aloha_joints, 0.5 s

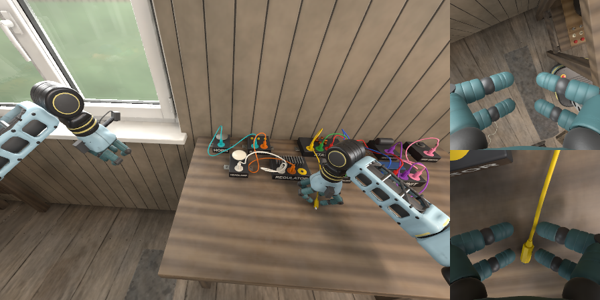R joints 41 49 -42 100 61 -100 135, 479 -277 0, 0 0 -100, -17 -99 0, 22, tips 19 -19 109, 19 19 109, -19 19 109, -19 -20 109. L joints 52 70 -36 103 81 -100 96, 480 376 145, 16 -6 -98, -34 -94 0, 22, tips 19 19 109, 19 -19 109, -19 -19 109, -19 19 109. Torso joints 641. Base. Camera 136 7 527, 73 6 -68, 8 -100 0
[0.913, 1.220, -0.620, 1.799, 1.408, -1.750, 1.667, 0.20, 0.019, 0.019, 0.109, 0.019, -0.019, 0.109, -0.019, -0.019, 0.109, -0.019, 0.019, 0.109, 0.722, 0.852, -0.738, 1.737, 1.072, -1.753, 2.350, 0.20, 0.019, -0.019, 0.109, 0.019, 0.019, 0.109, -0.019, 0.019, 0.109, -0.019, -0.020, 0.109, 0.641, 0.000, 0.000, 0.000]

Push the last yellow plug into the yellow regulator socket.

[0.913, 1.220, -0.620, 1.799, 1.408, -1.750, 1.667, 0.20, 0.019, 0.020, 0.109, 0.019, -0.020, 0.109, -0.019, -0.020, 0.110, -0.019, 0.019, 0.109, 0.751, 0.854, -0.720, 1.758, 1.096, -1.801, 2.361, 0.20, 0.019, -0.019, 0.109, 0.019, 0.019, 0.109, -0.019, 0.019, 0.109, -0.019, -0.019, 0.109, 0.641, 0.000, 0.000, 0.000]
